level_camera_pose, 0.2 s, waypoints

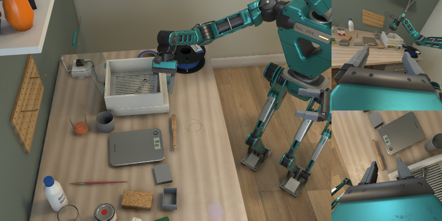R -46 1070 1101, -10 83 -54, -99 -1 16, 54. L 452 990 939, -95 7 30, 29 -8 95, 94. Camera 2006, -2 73 68, 100 3 0
R488767525490583446401499516054 L613748485405507530529492595094

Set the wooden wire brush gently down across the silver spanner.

R495775518494585447401500510054
